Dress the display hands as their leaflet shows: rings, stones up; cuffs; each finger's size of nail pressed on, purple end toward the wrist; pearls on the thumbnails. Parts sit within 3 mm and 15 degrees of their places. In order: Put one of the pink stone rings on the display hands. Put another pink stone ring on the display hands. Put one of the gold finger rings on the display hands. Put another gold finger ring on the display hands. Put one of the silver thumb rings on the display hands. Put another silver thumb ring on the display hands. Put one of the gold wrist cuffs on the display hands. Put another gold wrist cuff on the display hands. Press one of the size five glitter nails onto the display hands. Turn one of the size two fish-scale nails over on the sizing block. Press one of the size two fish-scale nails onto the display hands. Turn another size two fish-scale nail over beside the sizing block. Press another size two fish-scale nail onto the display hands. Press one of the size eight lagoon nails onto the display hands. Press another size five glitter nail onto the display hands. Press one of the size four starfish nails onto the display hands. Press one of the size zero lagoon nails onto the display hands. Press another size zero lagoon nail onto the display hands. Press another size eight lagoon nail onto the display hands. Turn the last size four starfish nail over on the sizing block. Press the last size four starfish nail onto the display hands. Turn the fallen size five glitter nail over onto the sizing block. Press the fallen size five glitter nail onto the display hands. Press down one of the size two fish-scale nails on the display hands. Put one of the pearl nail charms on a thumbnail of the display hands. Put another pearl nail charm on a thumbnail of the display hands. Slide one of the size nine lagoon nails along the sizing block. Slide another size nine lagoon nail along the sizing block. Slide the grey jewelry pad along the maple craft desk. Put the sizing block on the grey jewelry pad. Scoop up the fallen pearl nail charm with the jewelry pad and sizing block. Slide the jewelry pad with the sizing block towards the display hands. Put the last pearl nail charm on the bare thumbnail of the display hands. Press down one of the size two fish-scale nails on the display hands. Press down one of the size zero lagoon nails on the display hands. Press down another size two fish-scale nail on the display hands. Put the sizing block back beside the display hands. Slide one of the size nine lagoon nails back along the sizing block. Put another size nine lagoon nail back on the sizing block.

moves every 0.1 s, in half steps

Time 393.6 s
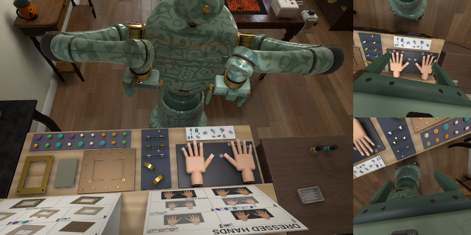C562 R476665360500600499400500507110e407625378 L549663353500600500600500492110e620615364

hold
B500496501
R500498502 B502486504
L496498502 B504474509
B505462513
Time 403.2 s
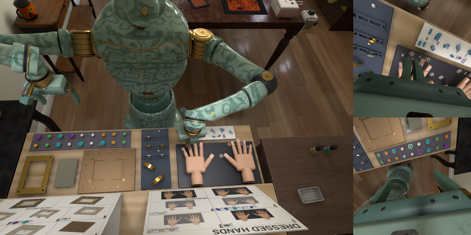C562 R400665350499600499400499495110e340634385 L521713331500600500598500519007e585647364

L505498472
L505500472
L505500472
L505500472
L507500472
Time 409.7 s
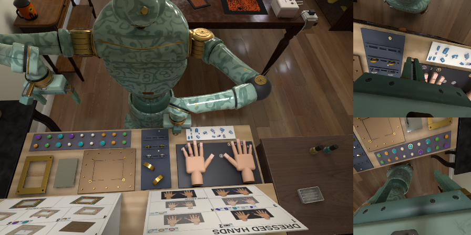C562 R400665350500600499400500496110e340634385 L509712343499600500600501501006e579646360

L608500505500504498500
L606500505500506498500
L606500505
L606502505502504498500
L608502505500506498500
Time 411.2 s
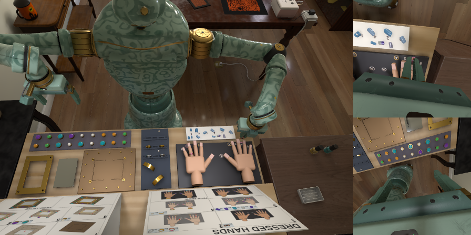C562 R401665350499600499400499496110e340634385 L584713339499600500600501492006e608653408

L512498494
hold
L500500500
hold
hold
L498500494
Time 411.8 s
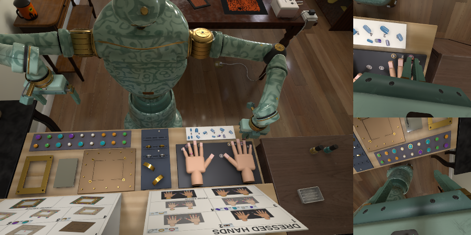C562 R401665350499600499400499495110e340634385 L586713338500600500600500492006e608653408

L498500488
L497500480
L497498474
L497498472
L497500472
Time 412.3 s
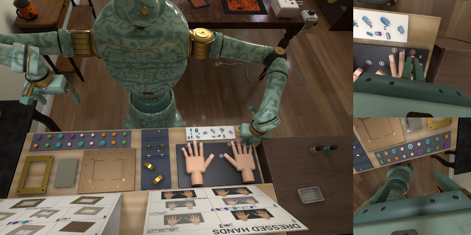C562 R401665350499600499400499495110e340634385 L585713333500600500600500492006e607653402

L497500472
L497498472
L497498472
L497498472
L497498478e493492482
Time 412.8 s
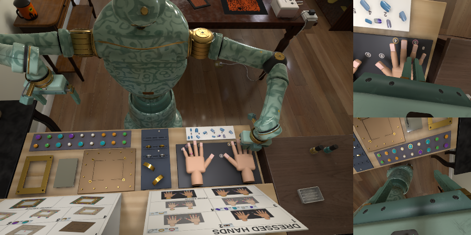C562 R401665350499600499400499495110e340634385 L584713325500600500600500492006e604653394

L498498484
L500498490
L500500498498500502509
hold
L500498502500500500500
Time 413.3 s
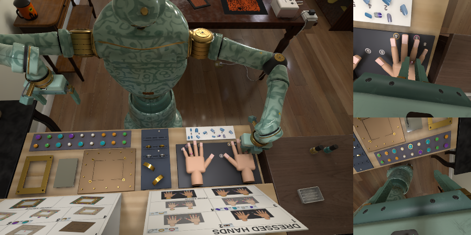C562 R401665350499600499400499495110e340634385 L584713322499600499600501492015e604652393

L500498500
hold
hold
hold
hold
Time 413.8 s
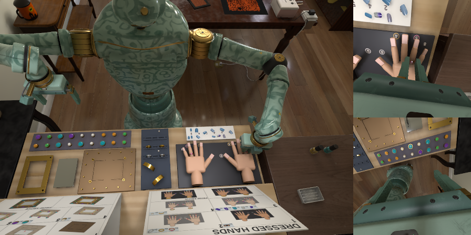C562 R401665350499600499400499495110e340634385 L584713322499600499600501492015e604652392

L500488502
L496476502500500500513
L476470503
L450474505500498500500
L422486508500496500500
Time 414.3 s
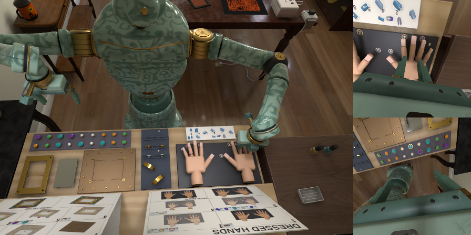C562 R401665350499600499400499496110e340634385 L577707323499600499600501493028e603650392

L402496511500496500500
L394500513500494500500
L394500513500494500500
L392500513500494502500e473482453
L392500511500494502500
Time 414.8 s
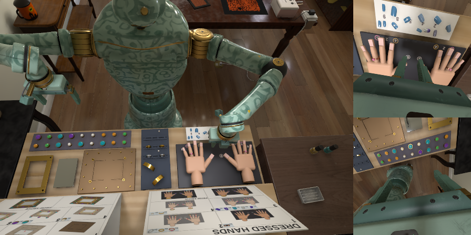C562 R401665350499600499400499496110e340634385 L548707326499600499600500498028e598647381

L392500511
L394500513502496502500
L392500513500494502500
L392500511500494500500
L392500511500494502500
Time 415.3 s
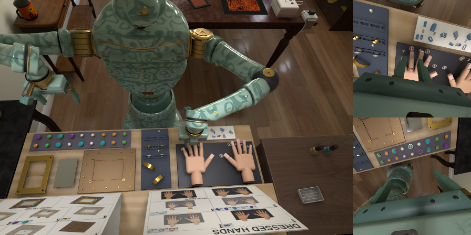C562 R401665350499600499400499496110e341634385 L519708329500600500600500503028e584643364

L394504511500496502500
L398516511500496502500
L406530511
L424538506
L444538504
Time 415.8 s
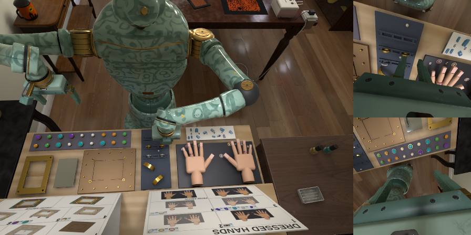C562 R400665350499600499400499496110e341634385 L494715332500600500600500506028e564644351

L466528503
L480518503
L490508500
L498502500
hold
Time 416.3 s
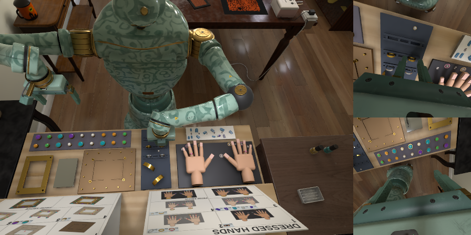C562 R400665350499600499400499495110e340634385 L490718332499600500600501506028e559646348

hold
hold
L500506500
L500514500
L500520500
L500522502
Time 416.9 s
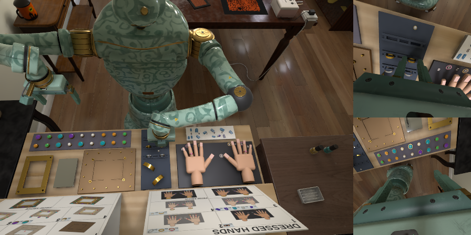C562 R400665350499600499400499496110e340634385 L490721332499600500600501506028e559648348

L500520502
L500514500
L500506500
hold
hold
L500500500500500500497
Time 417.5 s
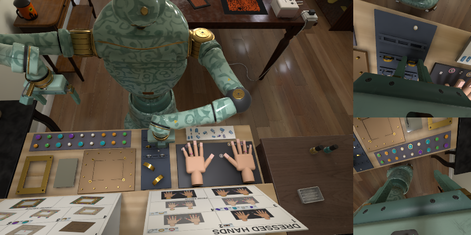C562 R400665350499600499400499496110e340634385 L490724332499600500600501506028e559651348

hold
L500498502500500500497
L500498502500500500497
L500498502498500500497
L500500500498500500497
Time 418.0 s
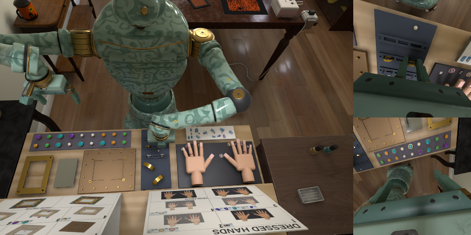C562 R400665350499600499400499495110e340634385 L490724332499600500600501506022e559651348

hold
L500500502500500500497
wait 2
L500488502
L502476502
L504464502500500502500
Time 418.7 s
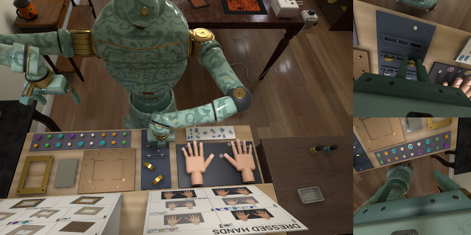C562 R400665350499600499400499496110e340634385 L490722332499600499600501506022e559649348

L512458508500500506500
L537470523501502520500
L561484538501506534500
L581496544499508542500
R502498502500500500500 L591500539499506544500
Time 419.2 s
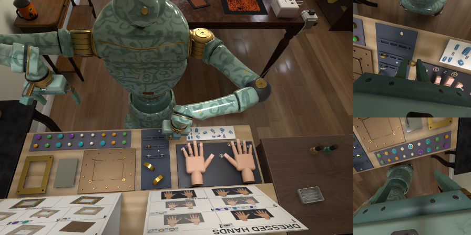C562 R401665350500600499400500495110e340634385 L503715339476597499597524502022e583652363

L595502529501506544500
L597502517501508542500
L592502501501506538500
L582502488501506532500
L563504476501504524500
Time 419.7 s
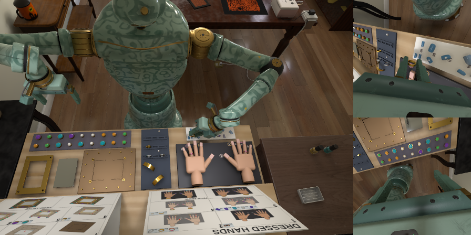C562 R401665350500600499400500496110e340634385 L527716341442582502582558497022e605659396

L545504471500502516500
L527502475500502510500
L516500484
hold
L502500498
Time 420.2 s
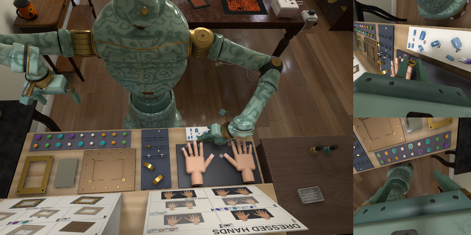C562 R401665350500600499400500496110e340634385 L535716336435576503576565496022e605660397

hold
hold
hold
L500498496
L500498488
L499498480
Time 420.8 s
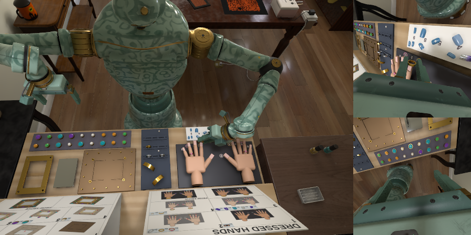C562 R401665350500600499400500496110e340634385 L535716334435576503576565496022e605660395

L497498474
L497498472
L499500472
L499500472
L499498474
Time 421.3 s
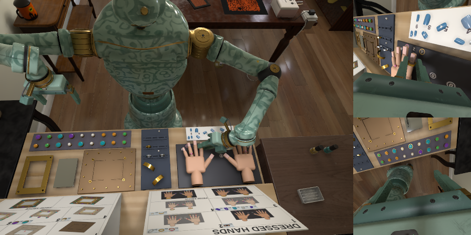C562 R401665350500600499400500496110e340634385 L534716326435576503576565496022e602662389

L497498474
L499498472
L499500476
L500500484
L498498492
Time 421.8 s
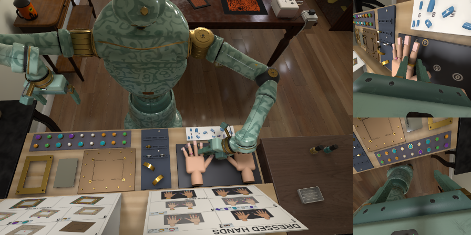C562 R401665350500600499400500496110e340634385 L534716320435576503576565496022e599662384

L500498498498500500505
hold
L502502502500500500500
hold
hold
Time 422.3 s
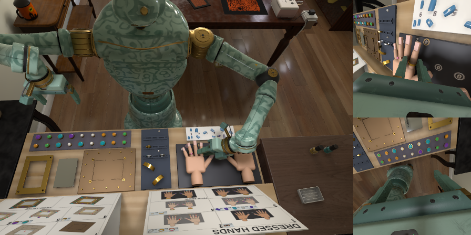C562 R400665350500600499400500496110e340634385 L534716320435576502576565495026e599662384

hold
L512494500
L518482499
L518460499500498492500
L504446504499496482500
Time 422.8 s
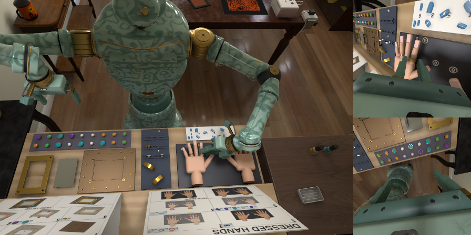C562 R401665350500600499400500495110e340634385 L537710320438579502579562496027e600660385

L464456511499496470500e491460480
L424476518501494462500
L403492521501494462500
L397502523501494464500
L395504525501494466500
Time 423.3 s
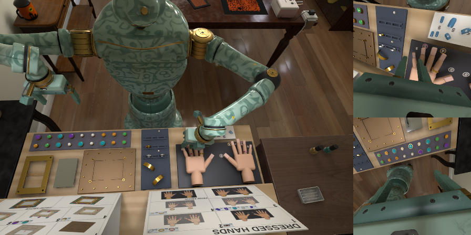C562 R401665350499600499400499496110e340634385 L514706325468595500595532501027e591651371

L397504525501494466500
L397506523501494466500
L399508521499496468500
L404520519499496474500
L410532515499496482500
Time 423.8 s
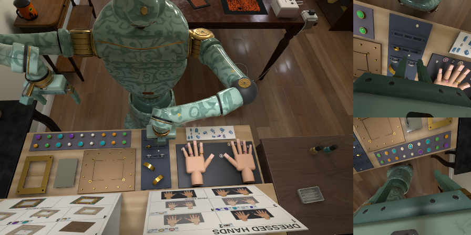C562 R400665350499600499400499496110e341634385 L487710330497600500600503506027e561640350

L428538508500498492500
L446538504500500498500
L466530503
L480518503
L492508502
